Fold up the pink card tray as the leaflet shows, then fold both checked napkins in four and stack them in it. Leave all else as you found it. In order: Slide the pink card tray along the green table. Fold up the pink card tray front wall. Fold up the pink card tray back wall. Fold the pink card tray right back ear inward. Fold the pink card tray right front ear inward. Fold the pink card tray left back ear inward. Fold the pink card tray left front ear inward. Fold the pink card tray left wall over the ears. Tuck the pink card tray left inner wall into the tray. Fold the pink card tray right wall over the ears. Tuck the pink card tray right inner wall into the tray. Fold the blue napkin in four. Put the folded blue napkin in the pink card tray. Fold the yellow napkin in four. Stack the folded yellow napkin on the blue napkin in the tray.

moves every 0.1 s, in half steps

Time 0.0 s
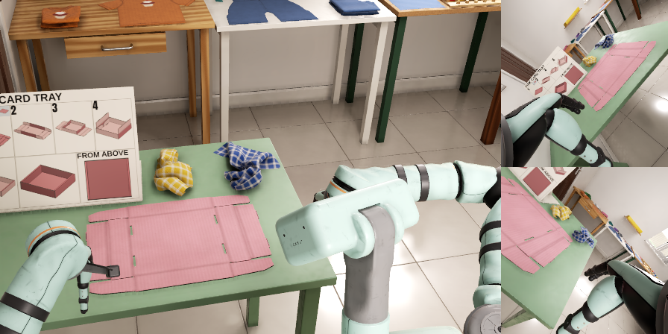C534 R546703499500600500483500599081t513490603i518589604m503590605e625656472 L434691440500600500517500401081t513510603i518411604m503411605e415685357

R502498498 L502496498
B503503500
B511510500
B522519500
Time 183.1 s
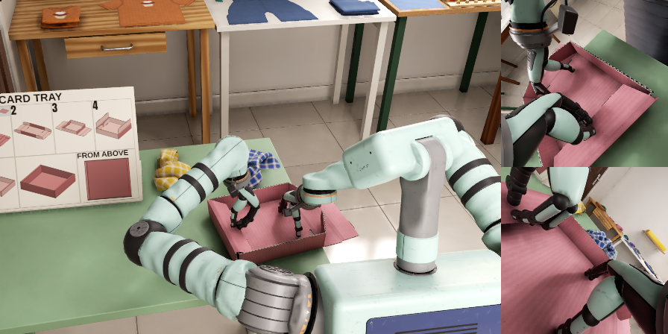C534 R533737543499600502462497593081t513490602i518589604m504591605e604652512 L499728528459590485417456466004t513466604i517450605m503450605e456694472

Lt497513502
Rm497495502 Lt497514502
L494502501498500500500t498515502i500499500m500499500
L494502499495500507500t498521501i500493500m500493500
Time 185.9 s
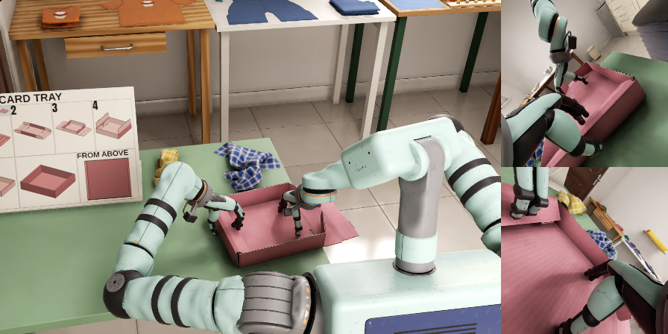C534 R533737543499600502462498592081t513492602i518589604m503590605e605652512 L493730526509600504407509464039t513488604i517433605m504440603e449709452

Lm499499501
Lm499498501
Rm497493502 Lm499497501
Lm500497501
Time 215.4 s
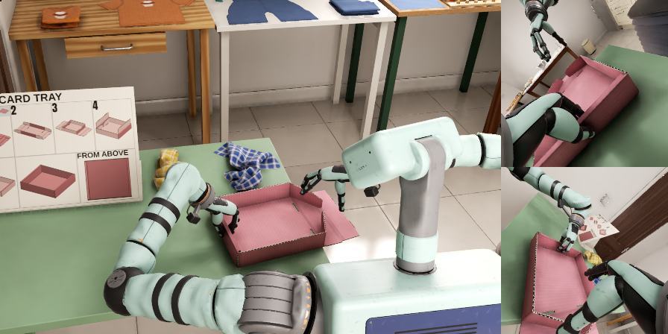C534 R552710533480598507410479538081t513490603i518589604m504590606e653666517 L493733526500600501407500463003t511468605i517453606m501452605e449708453

R536500523503490508500
R511500509
hold
hold
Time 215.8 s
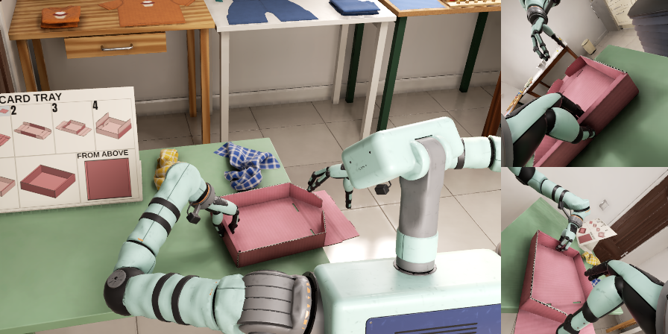C534 R555710535478597507409477535081t513490603i518589604m504590606e659668515 L493733526500600501407500463003t511468605i517453606m501452605e449708453

R500500500
hold
R500500500
R500500498
hold
R500500500
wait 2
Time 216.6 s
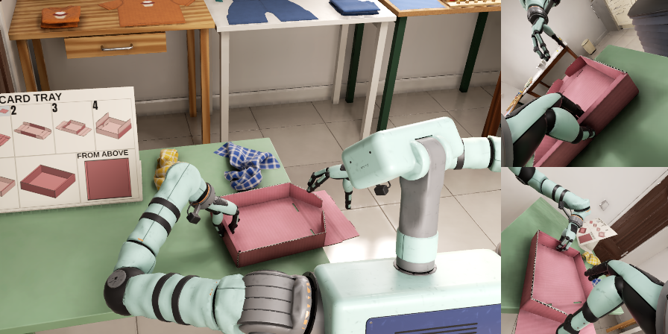C534 R555711535478597507409477535081t513490603i518589604m504590606e658668516 L493733526500600501407500463003t511468605i517453606m501452605e449708453

R500498502
R495498511501500506500
R487494524502502512500e496506503
R481492539503506520500e496504503
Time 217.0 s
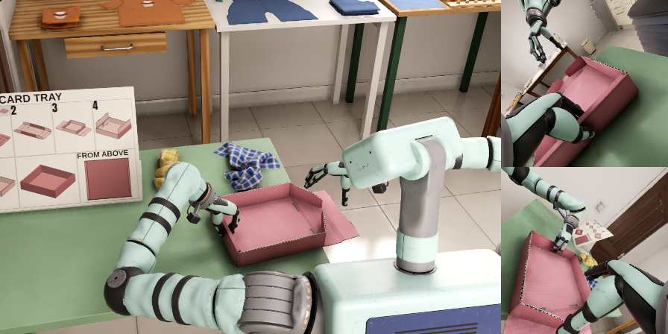C534 R552710539472596508411471536081t513490603i518589604m504590606e658668516 L493733526500600501407500463003t511468605i517453606m501452605e449708453

R477488554504506528500e495512505
R477486566507506535500e495516505
R480484573510504541500e493520505
R486482573512500543500e493520505
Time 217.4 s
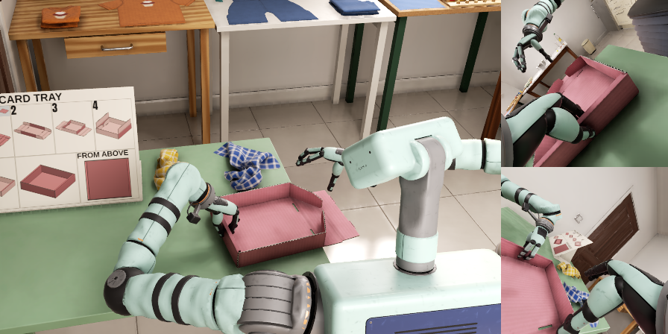C534 R547706554447584515424446536081t513490603i518589604m504590606e657671517 L493733526500600501407500463003t511468605i517453606m501452605e449708453

R493484570512496543500
R504490560514488541500e489530508
R517498548515482538500e491530505
R526510531515474532500e489532506
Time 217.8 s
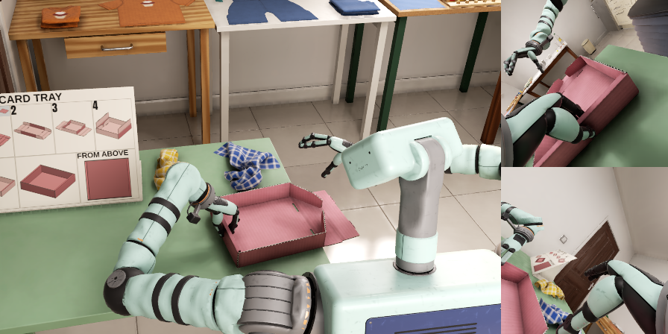C534 R548704566424563515440423522081t513490603i518589604m504590606e655675518 L493733526500600501407500463003t511468605i517453606m501452605e449708453

R534522513513466522500e486528504
R544536498512462512500
R551544487509460505500
R558552478508458497500
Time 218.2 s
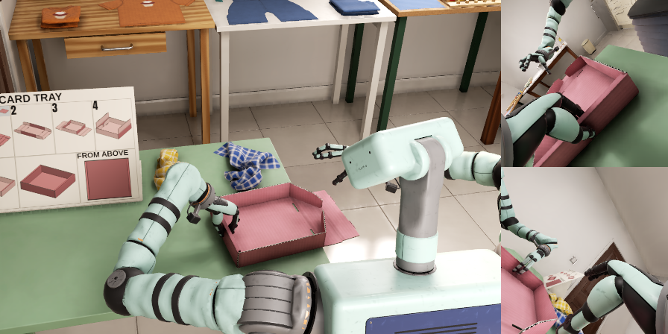C534 R558712564418556497444417498081t513490603i518589604m504590606e652681519 L493733526500600501407500463003t511468605i517453606m501452605e449708453

R559556474505460491500
R559554474502464488500
R556548478502468486500
R546540482502474486500
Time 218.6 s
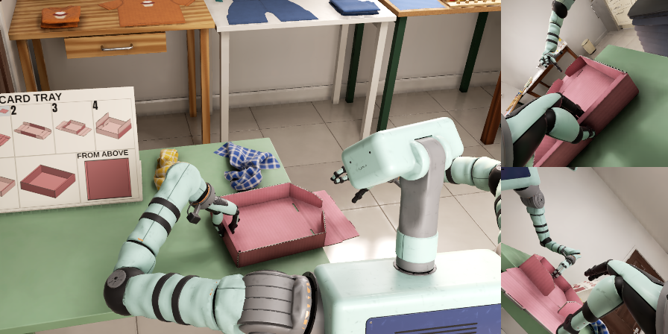C534 R569723559425563480440422482081t513490603i518589604m504590606e651685519 L493733526500600501407500463003t511468605i517453606m501452605e449708453

R532528485501482490500
R519514491499490494500
R508504497499496496500
R502500500
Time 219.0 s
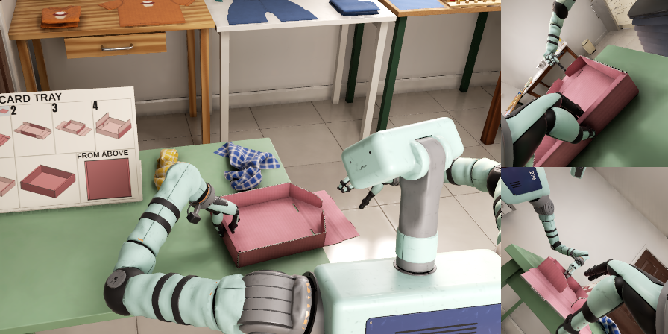C534 R574727557431567473438426476081t513490603i518589604m504590606e651686519 L493733526500600501407500463003t511468605i517453606m501452605e449708453

hold
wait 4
R502496498
hold
R500498500
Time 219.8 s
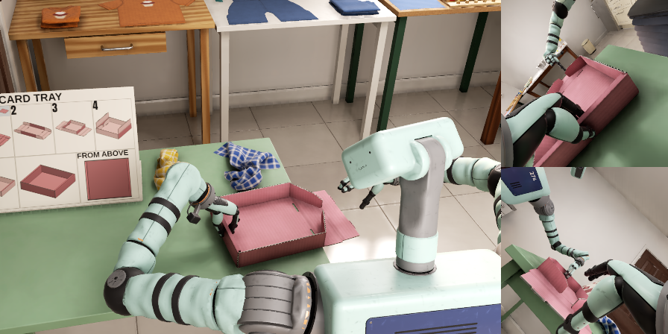C534 R574727556431567473437426476081t513490603i518589604m504590606e651686519 L493733526500600501407500463003t511468605i517453606m501452605e449708453

hold
L502512500t505470485i499520490m502510495
L502506500t501489497i500507498m501503499
L502500500t500501500i500499500m500499500
L502498500t500501500
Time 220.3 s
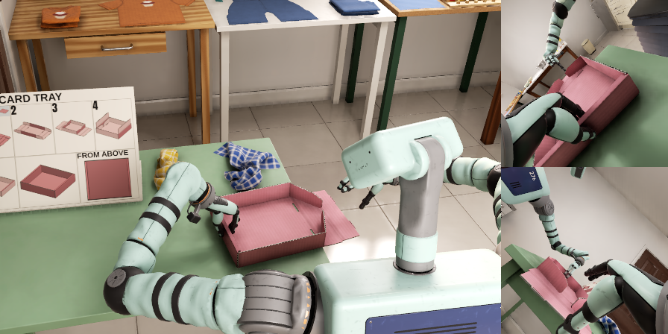C534 R574727557431567473437426476081t513490603i518589604m504590606e651686519 L493733526500600501407500463006t511470606i518452606m501452605e449707453

L502496500t500501500i500498500m500498500
L502494498t500501500i500498500m500497500
Lt501505499i500495500m500494500
R501498496 Lt501510498i500491499m501490500
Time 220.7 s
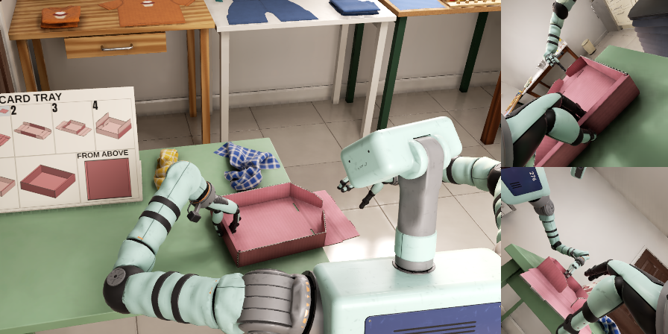C534 R574727557431567473437426476081t513490603i518589604m504590606e651685519 L493733526500600500407500463010t511472606i518450606m501449605e449707453

Lt501513499i500487499m501486500
Lt501515499i500484499m502484500
Lt501516500i500483500m501483500
Lt500517500i500483500m501482500
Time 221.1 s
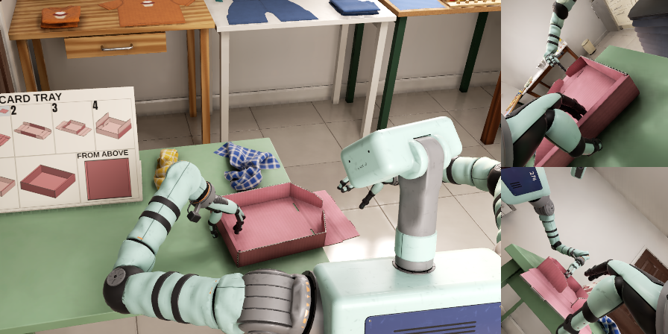C534 R574727557431567473437426476081t513490603i518589604m504590606e651685519 L493733526500600500407500463046t513489604i518431605m503430605e449707453

Lt500518500i500483500m501482500
L499498496t500516499i500487500m501486500
Li500491498
hold
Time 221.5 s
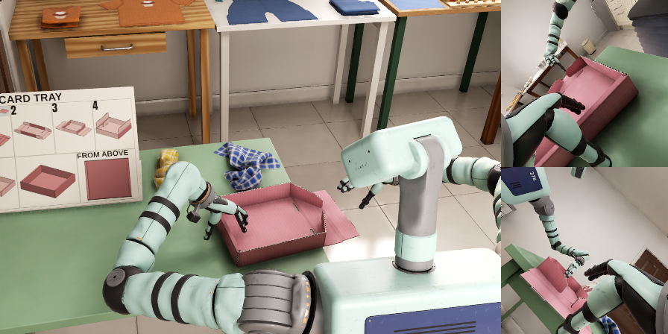C534 R574727557431567473437426476081t513490603i518589604m504590606e651685519 L493733526500600500407500463081t513509604i518413605m504411606e449707452

hold
R502500498t500505501i500495501m500494500 L502458498
R502504498t500510501i500489501m500489500 L502424500500498500500
R503504495500500502500t500512501i500488501m500489500 L510436503498490500500
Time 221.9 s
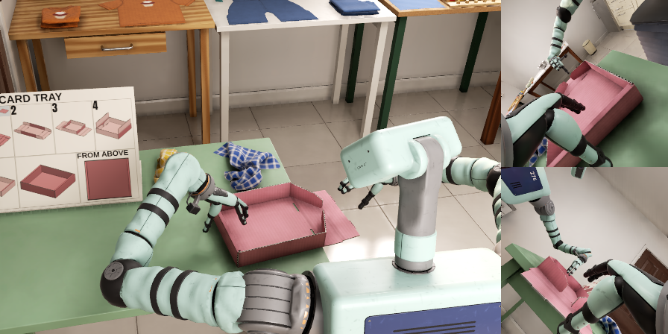C534 R574728557431567473437426476076t513495604i518583606m504584606e651686519 L493724526500600501407500462081t512510603i517414605m504410606e448702454

R503504495t500512500i500489500m500489500 L519464507498480498500
R504504497t500511500i500489500m500489500 L524480511498474498500
R502504498t500503500i500499500m500499500 L524486513498470498500
R501502496t500516499i500491499m500494499 L526490513498468498500
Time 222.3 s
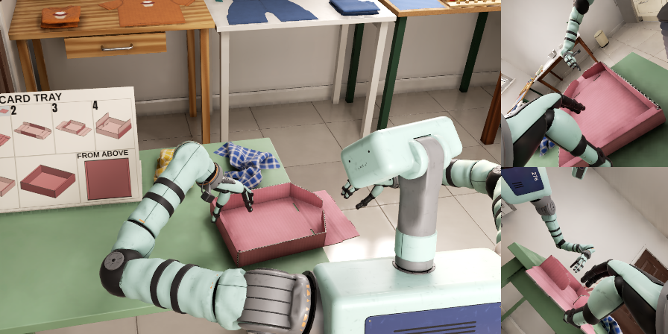C534 R574729557430566473438425476051t513507605i518571606m504572606e651687519 L497719529501600498416500445081t512510603i517414605m504410606e448698456

R503502495500498502500t500504500i500497500 L526490513497468496500
R503504495t500510499i500493499 L526490513497468496500
R502504498t500497500i500501500 L528490512498470498500
R502504498i500501500 L536494515500470498500
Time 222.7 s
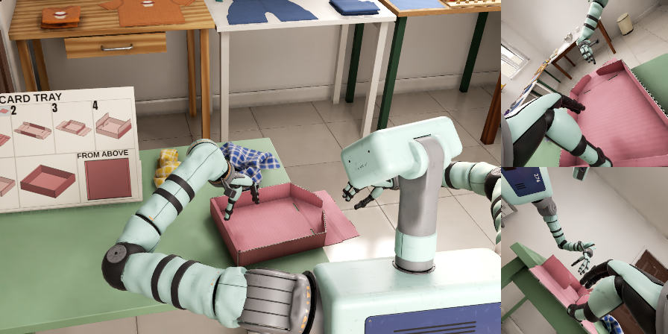C534 R575731557430566473439425476038t513516604i518565605m504568605e650689519 L502718531503600496430500428081t512510603i517414605m504410606e448696458

R499504496 L545496516499468496500
R497502494 L549496517499468496500e521510535
R499502496 L551498517499470496500
R499504496 L553498517501470496500
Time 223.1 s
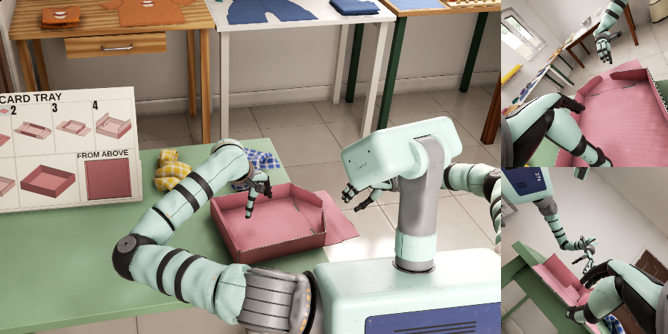C534 R574732556430566473439425476043t513512604i518567605m504568605e650690519 L514718536507600496452500412081t512510603i517414605m504410606e452697465

R497502496 L553498517502468498500
R499502496 L551496517499468496500
R499502496500500502500 L551496517499470496500
R497504494 L551498517501470496500
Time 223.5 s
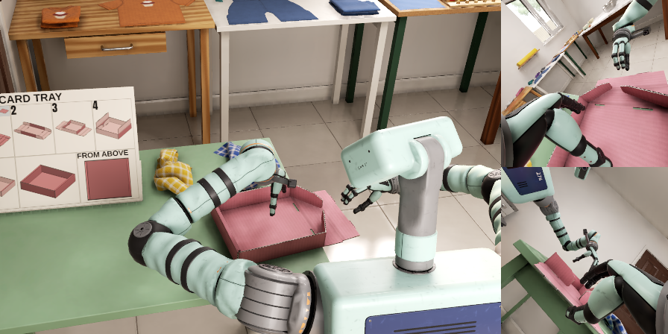C534 R574733556429565473439424476043t513512604i518567605m504568605e649691519 L525718540510600498475500403081t512510603i517414605m504410606e459696475

R497504494 L553498517501468496500
R497502496 L553498517499468496500
R499502496 L551498517499470496500
R499502494 L551498517499470496500
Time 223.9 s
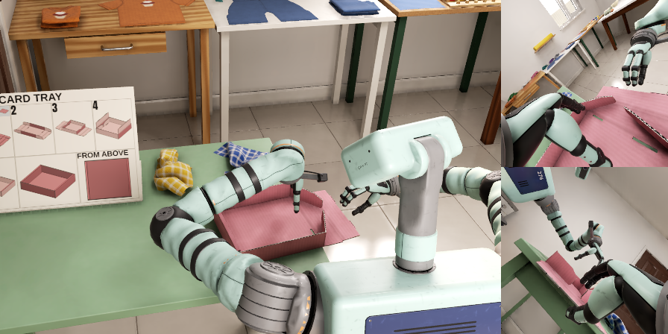C534 R573735556429565473440424476043t513512604i518567605m504568605e648692519 L537718545513599500499500400081t512510603i517414605m504410606e469694485

R497502494 L551498517499468496500
R497502496498500500500 L553500517501468496500
R497502496 L557504518502468498500
R497502496 L564514521502470498500
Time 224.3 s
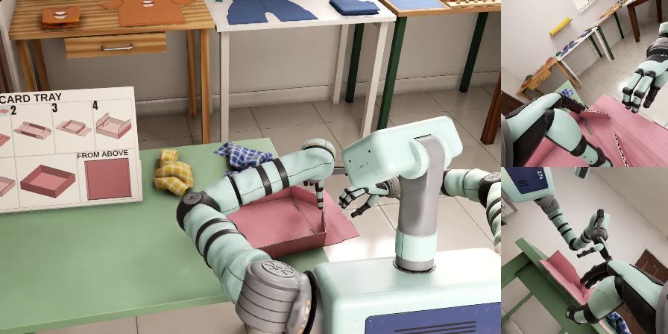C534 R573736556429565472440424476043t513512604i518567605m504568605e648693519 L549719549515599503523500403081t512510603i517414605m504410606e482691494

R497502496 L566528523501474496500
R497502494 L542552514502484498500
R497502494500500502500 L514568502
L502546498
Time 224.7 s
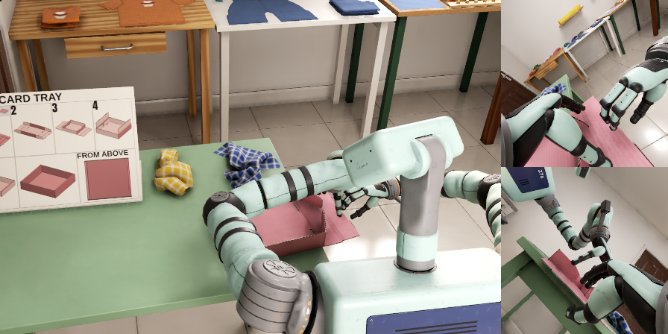C534 R573738556429564472440423476043t513512604i518567605m504568605e647694519 L559730553515599506536500407081t512510603i517414605m504410606e493697497

L497514496
hold
hold
R499498496
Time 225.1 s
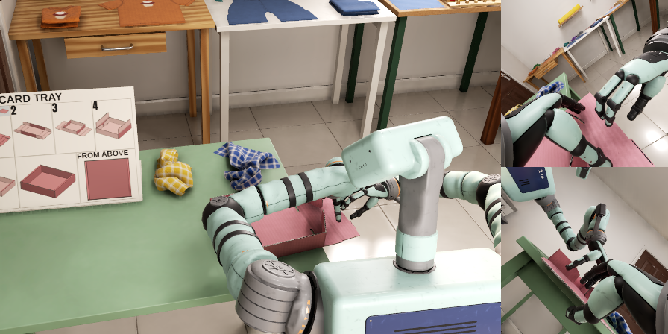C534 R572738556429564472440423476043t513512604i518567605m504568605e647694519 L559733553515599506536500407081t512510603i517414605m504410606e493698497

hold
hold
L498496498
hold
hold
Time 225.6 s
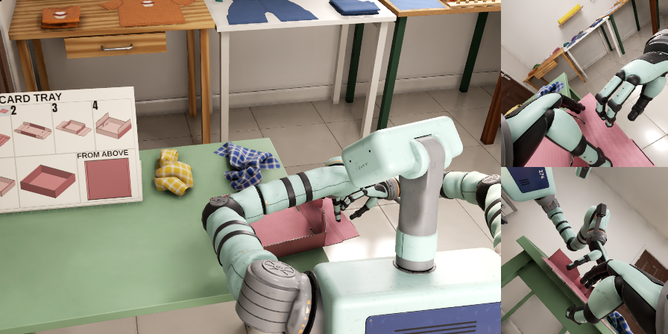C534 R572738556429564472440423476043t513512604i518567605m504568605e647694519 L559732553515599506536500407081t512510603i517414605m504410606e492698497

R493496493t500503500i500497500m500498500
R487498492500502500500t500505500i500495500m500496500
R487498492500502502500t500505500i500495500m500496501
R486498490t500505500i500495500m499496501
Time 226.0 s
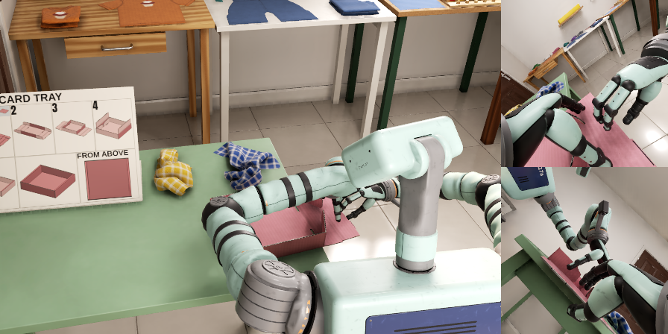C534 R570738555428563472441423477034t513516605i518562605m504564605e646694519 L559732553515599506536500407081t512510603i517414605m504410606e492698497

R486498490498500502500t500504500i500495500m499495500
R487498492t500504500i500495500m500494500
R485498492t500504500i500495500m500494500
R486498490500502502500t500504500i500495500m500495500
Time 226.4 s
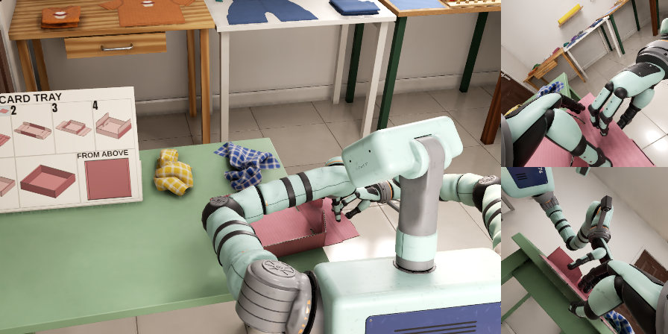C534 R567739554427562472442422478023t513521605i518556605m503557606e645695519 L559733553515599506536500407081t512510603i517414605m504410606e492698497

Rt500504500i500495500m500494500
R497496496t500505500i500495500m500494500
Ri500495500m500494500
Rt500505500i500495500m500494500
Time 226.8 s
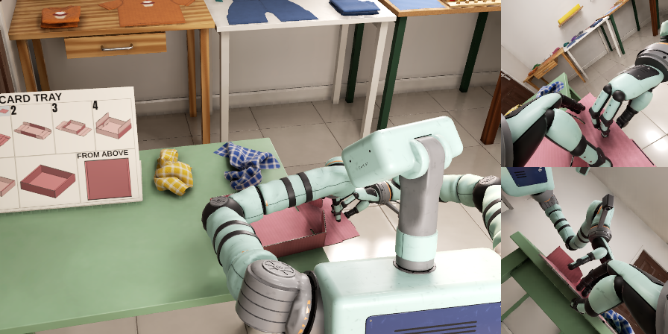C534 R566739553426562472442421478012t513526605i518550605m503550606e645695519 L559732553515599506535500407081t512510603i517414605m504410606e492698497

Rt500505500i500495500m500494500
Rt499505500i500494500m500494500
Rt499500500i500494500m500499500
Rt500505498i500497498m500497498
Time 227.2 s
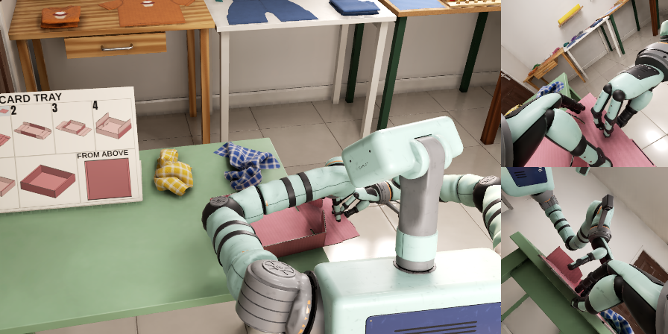C534 R566738553426562472442421478008t513526605i518546607m503547606e645695519 L559732553515599506535500407081t512510603i517414605m504410606e492698497

Rt501510496i499496497m500496497
Rt502514495i499494496m500496497
Rt501512496m501495498
Rt501509498
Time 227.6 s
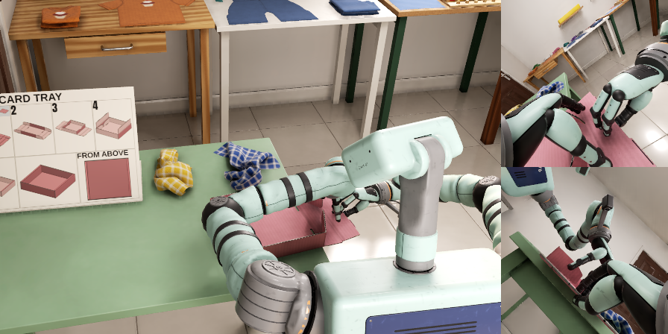C534 R566738553426562472442421478003t513531603i517546605m503548606e645695519 L559732553515599506536500407081t512510603i517414605m504410606e492698497

Ri500493498m501494498
hold
hold
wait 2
L483498490
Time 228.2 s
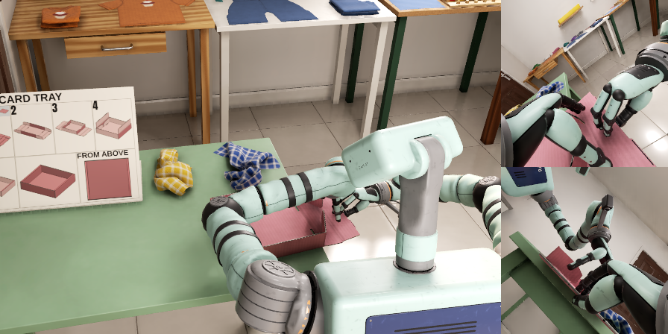C534 R566738553426562472442421478004t513531604i518546605m504548606e645696519 L559733553515599506535500407081t512510603i517414605m504410606e492698497

L468500484500498498500
L461500483
L461498483
L463500483
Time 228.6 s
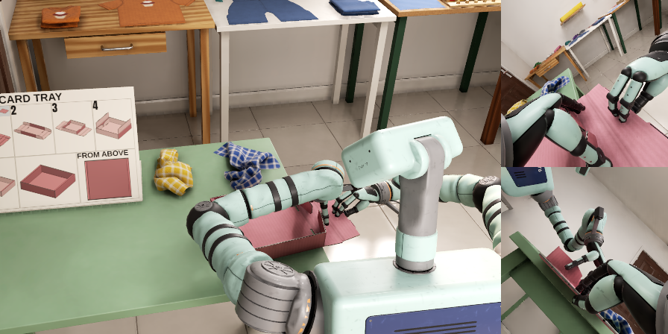C534 R566738553426562472442421478003t513531604i518546605m504548606e645696519 L550733550516598506536500407081t512510603i517414605m504410606e485699494

L466500485
L470500486
L474500487
L474500487
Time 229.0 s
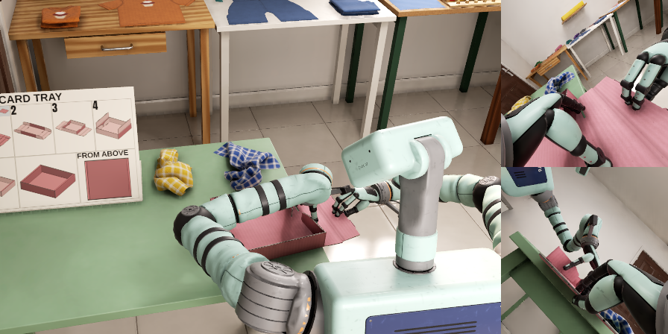C534 R566738553426562472442421478003t513531604i518546605m504548606e645696519 L543734547516598506536500407081t513510603i517414605m504410606e478699490

L476502487
L481504491m499501500
L485504494
L491502495m499501499
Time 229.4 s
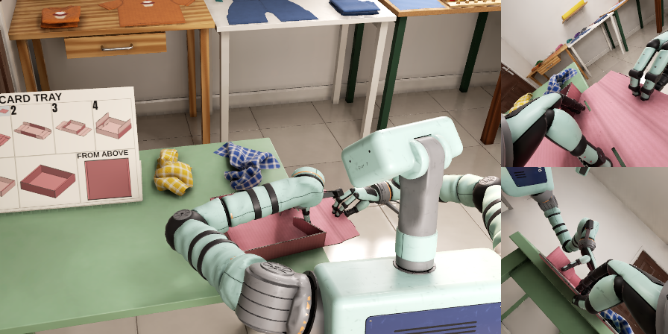C534 R566738553426562472442421478003t513531604i518546605m504547606e645696519 L539735546516598506536500407081t513510603i517414605m503411605e474700487

hold
hold
Lm500499500
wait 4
L500500498
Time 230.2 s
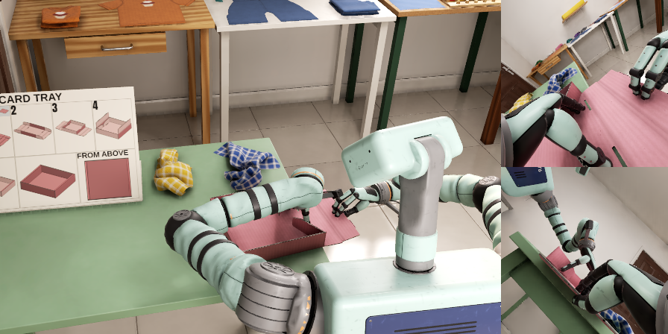C534 R566738553426562472442421478003t513531604i518546605m504547606e645696519 L539735545516598506536500407081t513510603i517414605m503411605e474700487

L500504498
L500504498
L500504498
L500506498m500500501
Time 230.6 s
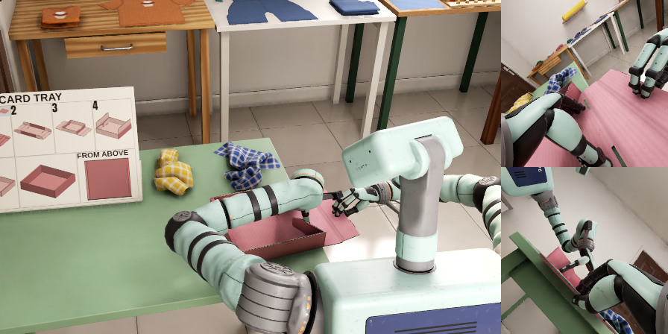C534 R566738553426562473442421478003t513531604i518546605m504547606e645696519 L539736546516598507536501407081t513510603i517414605m503411605e474701487

hold
L502506498
L502508500
hold
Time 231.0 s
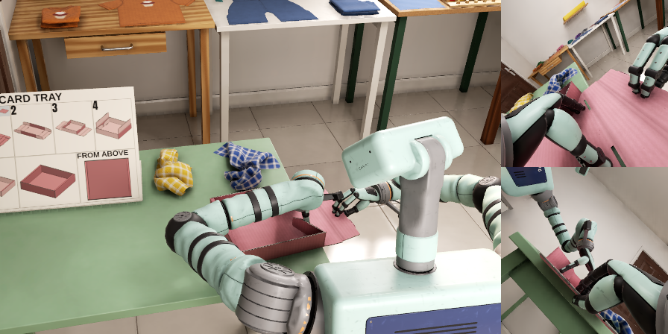C534 R566738553426562473442421478003t513531604i518546605m504547606e645696519 L539736546515599508537501407081t513510603i517414605m503410605e474701487

L500508498
Rt502508498i499493497m500493497
Lm501500501
R499498496
R497488496
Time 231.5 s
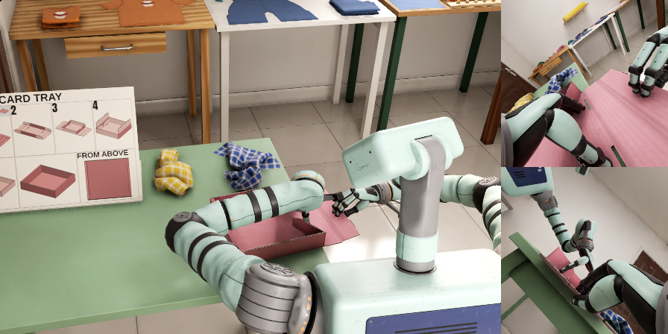C534 R566738553426562473443421478004t513530604i518546605m504547606e645696519 L539736545515599508537502407081t513510603i517414605m504410605e474701487

R497474496
R495466497
R493464495
R491464493500500498500t501509497i500494498 Lm500499502
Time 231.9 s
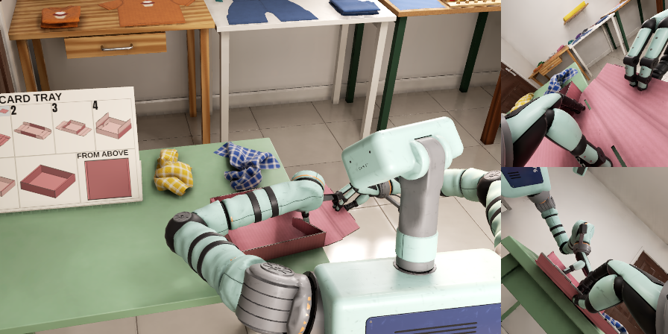C534 R565732553426562473442422478000t514531604i517543604m504544604e647691519 L539736545515599508537502407081t513510603i517414605m504411605e474701487

R487466494501500496500e495470505
R485466492503500494500t501510497i500496499m500498499
R483468490503500494500 L500510500
R487478494 Lm500499500
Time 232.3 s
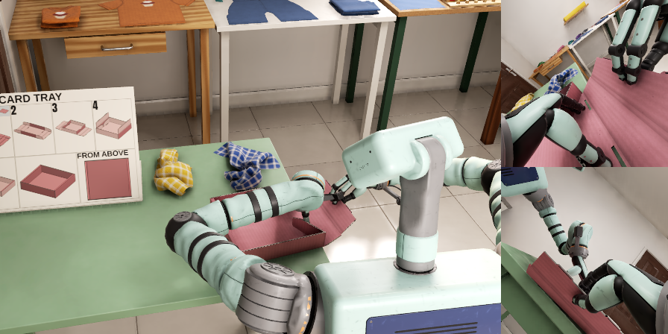C534 R562725551429566474439424477000t513531604i518543605m504543604e647684520 L539736546515599508537502407081t513510603i517414605m504411606e474701487

R495492497500498498500 Lm500498500
hold
L502510498
R498496498t502511496i499494497m500497499
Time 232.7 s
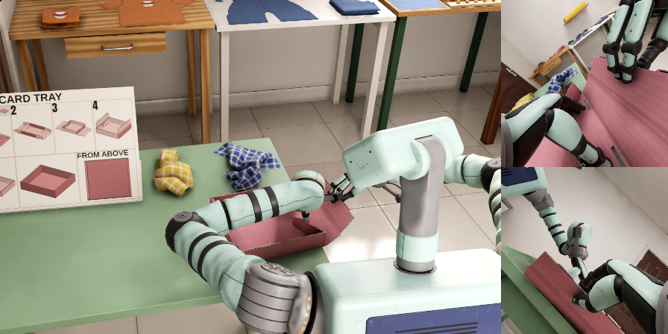C534 R561725551430566473438425476000t513532604i518543605m504543604e647683520 L539736546515599508537502407081t513510603i517414605m503411605e474701487

R489486495504500487500t503520491i498488494m500494497 Lm500498500
R481478491511500474500t504526487i498484492m500492496 L500508498m500498500
R481478491512500472500t504526487i500484492
R483482492509500477500t504526487i501483491m501492496
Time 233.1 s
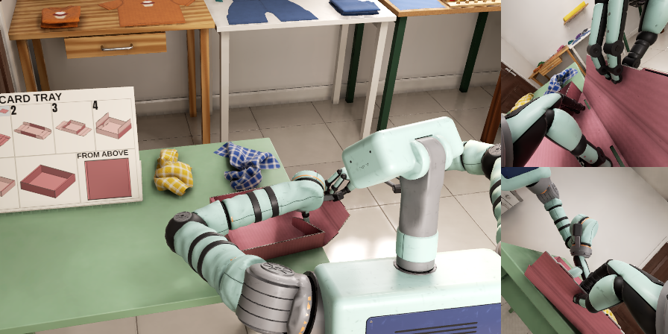C534 R558722550441577477428437472000t513533604i516542604m502543604e645674520 L539736545515599508537502407081t513510603i517414605m503410605e474701487

R485484494507500481500e478460499
R485484494507500481500e469454498 L500508500
R481484491509500477500e463448495
R476482489512500472500
